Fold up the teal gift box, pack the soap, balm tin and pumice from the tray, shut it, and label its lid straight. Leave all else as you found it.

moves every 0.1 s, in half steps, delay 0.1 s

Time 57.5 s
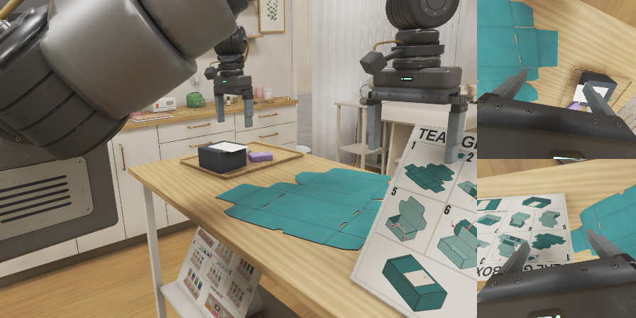C516 R564543390500600500437500577110e544459333 L495550506500600500437500577110e434467499

hold
R500496500 L500496500
R500486500e500486500 L500486500e500486500
R500470500e500470500 L500472500e500470500
R498458500e500458500 L498458499e500458500
R498448500e498454500 L498448499e500454498
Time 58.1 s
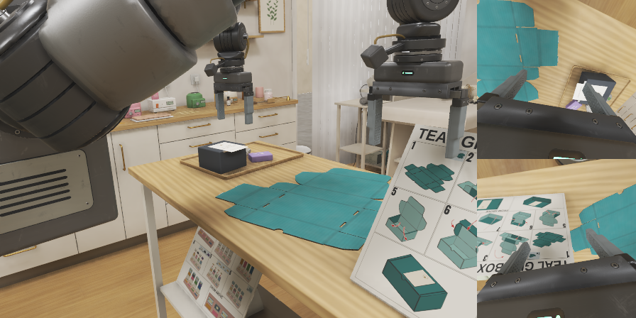C516 R564540390500600500437500577110e544456333 L495547506500600500437500577110e434464499

R498448500e498452500 L500446500e500452498
R500450500e498452500 L500450500e500452498
R500456498e500456500 L500456500e500456500
R500458500e500458500 L500458500e500458500
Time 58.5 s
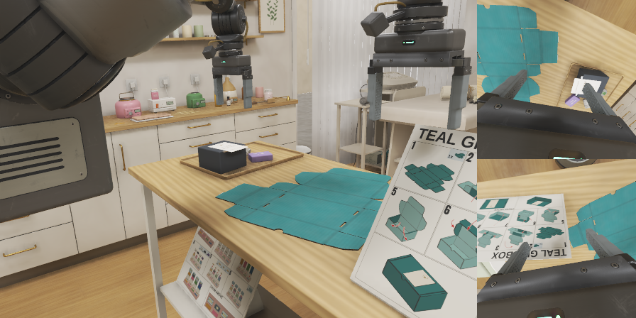C516 R563531390500600500437500577110e543446333 L495537506500600500437500577110e434454498

R500458500e500458500 L500458500e500458500
R500458500e500458500 L498458500e500458500
R500458500e502460500 L498460500e500460502
R500458500e500458500 L500458500e500458500
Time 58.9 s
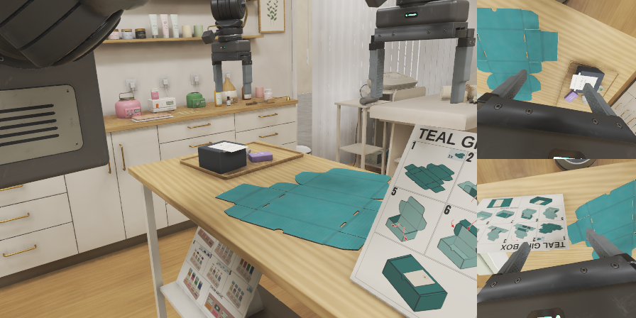C516 R564522390500600500437500577110e543438333 L495529506500600500437500577110e434446498

R500460500e500458500 L500458500e500458500
R500458498e500458500 L500458500e500458500
R498462499e502460500 L500464500e500460502
R498474500e504468501 L500476498e501470504
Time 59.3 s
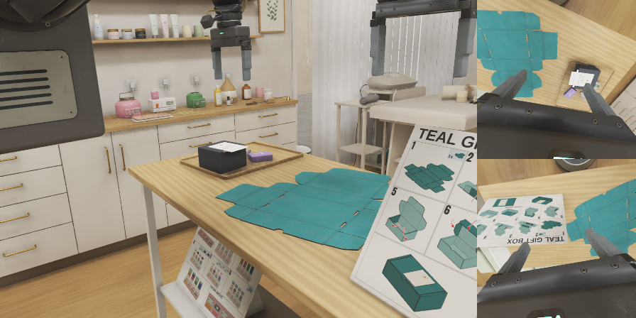C516 R564512390500600500437500577110e543429333 L495519506500600500437500577110e434437498

L500488498
hold
L500500502
hold
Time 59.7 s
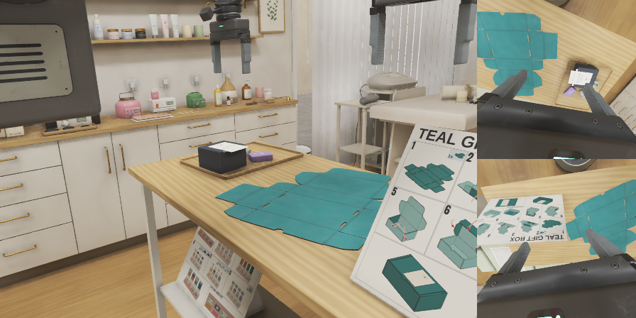C516 R563509390500600500437500577110e544425333 L495516506500600500437500577110e434433499

hold
hold
B501500496
B506500483
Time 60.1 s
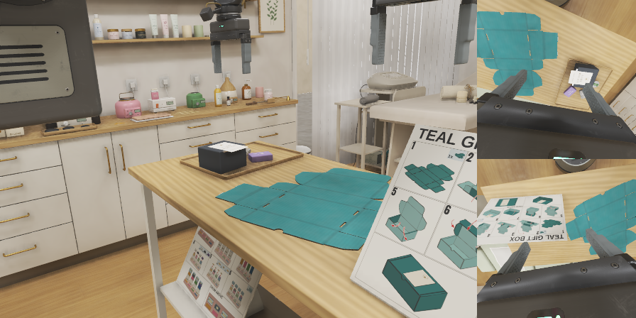C516 R563509390500600500437500577110e544425333 L495516506500600500437500577110e434433499

B512500466
R507502496 L508500498 B517499450
L511502495 B521499440
B523499435
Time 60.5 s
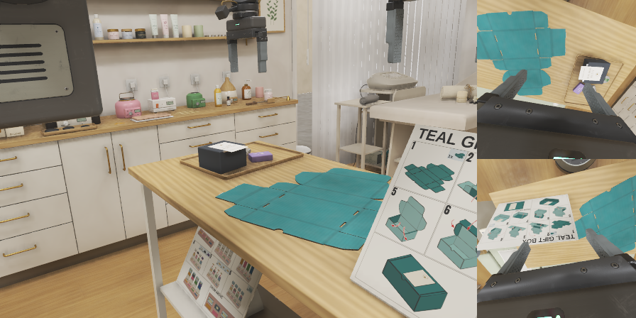C516 R567509379500600500444500583110e543425323 L509515501500600500444500583110e449433499

R501500496 L503498495 B523499435
B520499441
B516499452
B511499468
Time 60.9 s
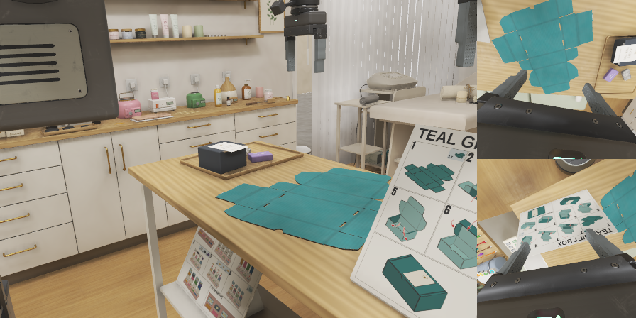C516 R575509352500600500461500592110e540425303 L542516483500600500461500592110e481433493

R495498503 L493498504 B505500484
R497498505 B495500492
R496496507 L494500508 B480500487
R492494502 B464500476
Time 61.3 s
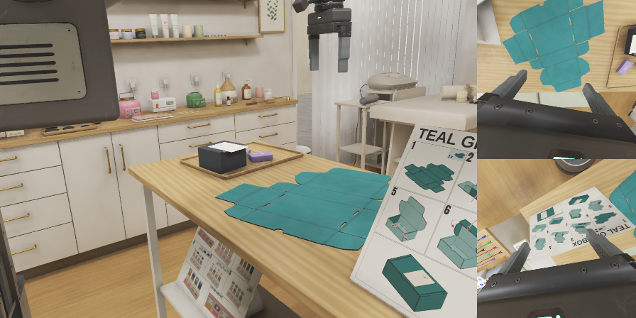C516 R576510343499600500467500594110e537425296 L551516476499600500467500594110e491433489

L486492491 B453501466
R479494482 B447502460
L482488484 B447502460
B452501466
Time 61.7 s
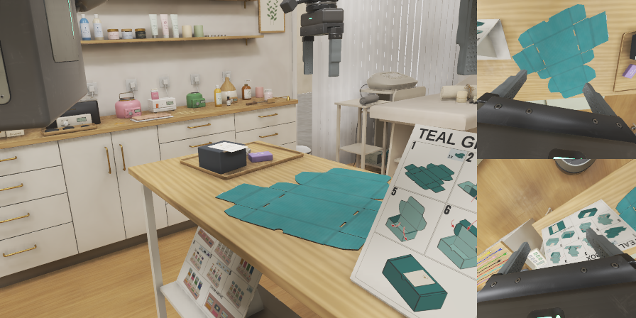C516 R555509325499600500476500597110e510425280 L542516459499600500476500597110e482433478

B464501475
R519506518 B481500486
R527510518 L525518519 B494500500
B501500517
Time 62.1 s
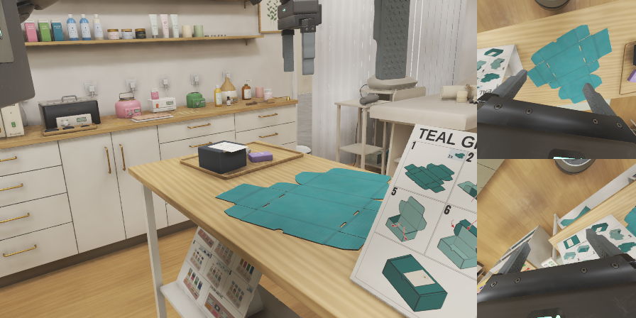C516 R530508307501600500484500599110e487425269 L529514442501600500484500599110e475433467

B502500534
R492494500 B500500548
R487490505 L484492504 B499500559
B499500566
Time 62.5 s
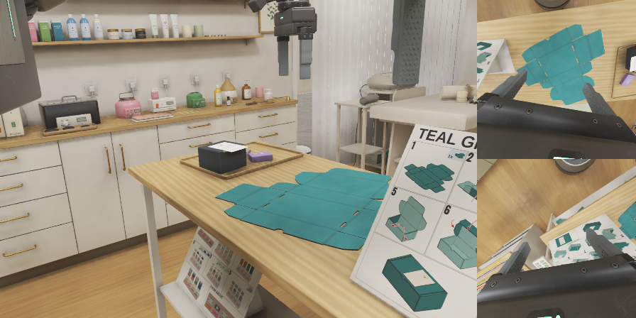C516 R539510321499600500475499597110e496425278 L526516455499600500475499597110e467433475

L498502509 B500500569
R507504504 B500500567
R506504499 B501500561
B501500552
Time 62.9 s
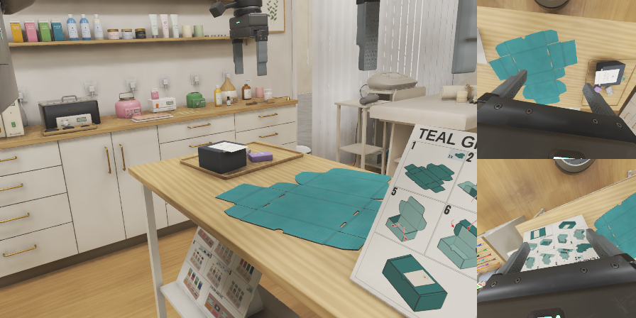C516 R545509354500600500456500590110e512425303 L504516483500600500456500590110e443433489

B500500539
R495498495 L497496495 B499500523
R499500494 L501498496
hold
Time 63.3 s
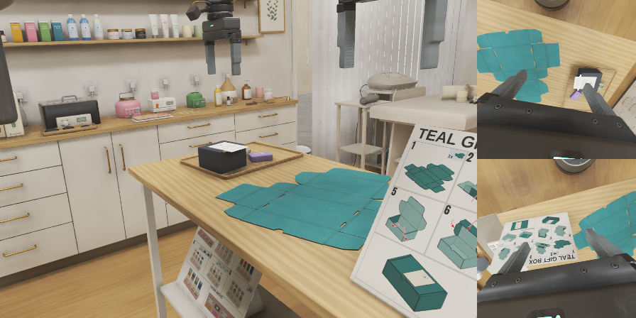C516 R545509374500600500445500584110e520425319 L489516496500600500445500584110e428433495

R506502492 L507500494
hold
hold
hold
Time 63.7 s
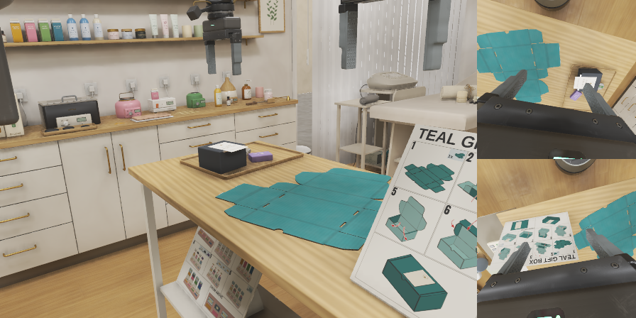C516 R546509372500600500446500584110e520425318 L490515495500600500445500584110e429433495

hold
hold
hold
R491536523508474506496 L491510513501532498500
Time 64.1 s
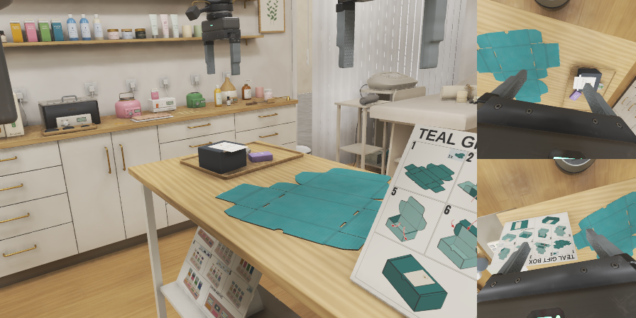C516 R545509373500600500446500584110e520425318 L489515496500600500445500584110e429433495

R477570551515450511492 L478522528501564496497
R466588566521438511500e535572510 L472528536501580496500
R462584567525438510496 L471530534499580496496
R457584562527440510500 L469530526499578494500e461508536
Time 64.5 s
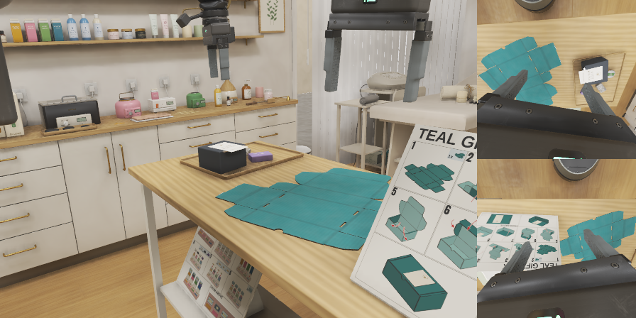C516 R542520381493599508425490565102e524433320 L486519499502600500479500598107e424433499

R452582559529440510496 L467530518501580494500e459522543
R446578558532440507500 L468530514501580494500
R442574557536442506495 L468530512501580494497e462526538
R435570557540444505500 L467532510498580492500
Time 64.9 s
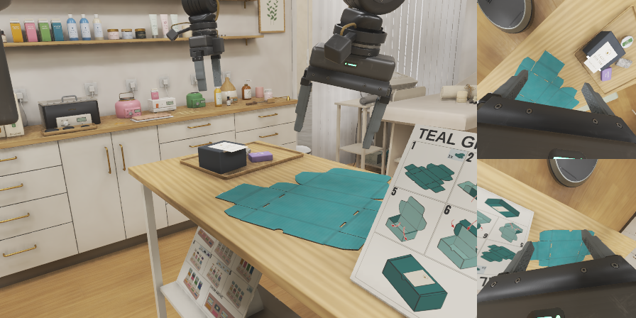C516 R534535392482596520407476530094e529447322 L481525504505600498528500596106e416436507

R433566555542446504496 L470532505498578490500
R431562554544448502500 L471532501497580488500e460526532
R428556552547452499495 L474532496499580486496e462528530
R426550551551456498500 L476532493501578485500
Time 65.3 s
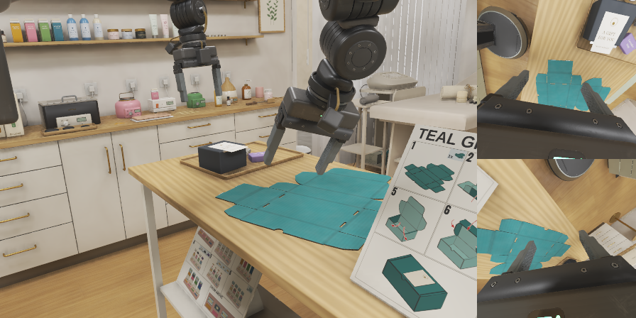C516 R519551405466586537406472478085e532461323 L474532505510599492580497560103e408441514

R425546547554458495495e504574499 L479532489500578484500
R424540543556462493500 L484530485500578482500e470526522
R425534540559466490494 L488532486499576480497e474532521
R427528538561472488500 L494532485501576477500e479532517
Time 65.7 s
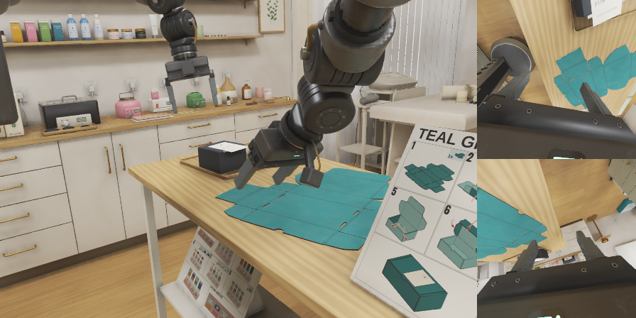C516 R503561415455571554418490444075e532476324 L469539503515598485599486508099e402446518

R432520535562478485495 L500532484505576476500e485532514
R437514529563484481500 L508532482506576474500
R444512524565490478494 L516532482506574472495
R453508517564498474500 L527532483507574470500e500542508
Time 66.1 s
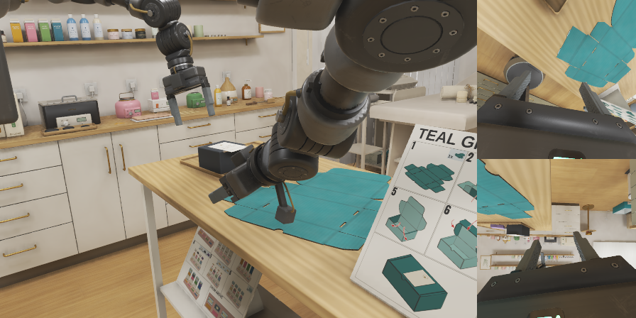C516 R491566422450552570428521433064e530493321 L469545501520596478588473462096e398452521

R460504512561506471494 L535534483511572467500
R468502506556514466500 L546538485512570464500
R477502497553520463493 L555542483514570464495
R488504484546528460500e455578468 L569546479516570463500
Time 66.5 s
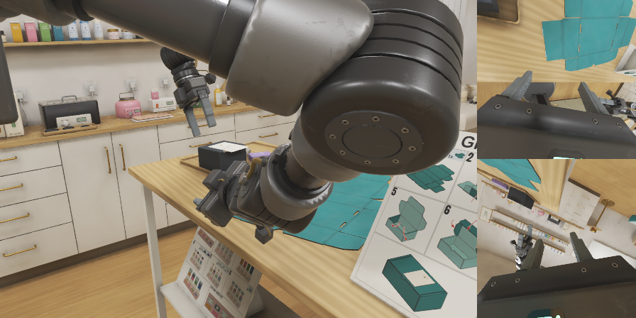C516 R481567425457526586437560451052e523511316 L475552497528592471550461422091e400460522

R498506476539534458494e451574467 L581550477517566461500
R506510466532538455500e448570463 L591556470519564458500
R512514456524542453494 L600564464520562456495
R518518444514544454500 L602566455520558456500
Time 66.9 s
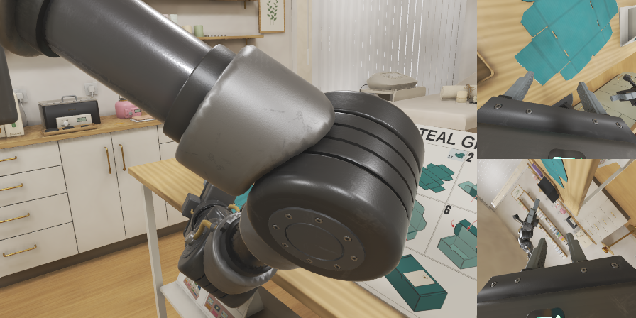C516 R479568421485505599456589489039e514526309 L493564492538586465489466406086e412469517

R520520436507546453495 L600568447518552455497e560592449
R521526423499548453500 L597574440518546455500e558604441
R520528421492546457500 L585574441517540459500
R514518447492530473500 L552546459512524472500
